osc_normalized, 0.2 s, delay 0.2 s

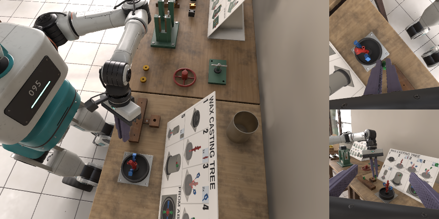R 246 -292 295, 59 80 -7, 80 -59 -7, 128. L 395 -11 129, 0 -32 -95, -93 36 -12, 10. Base. Camera 629 -199 794, -17 43 -88, 95 30 -4

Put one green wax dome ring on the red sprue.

[0.000, 0.000, 0.000, 0.000, 0.000, 0.000, -1.00, -0.001, -0.071, 0.036, 0.080, -0.061, -0.202, 1.00, 0.000, 0.000, 0.000]
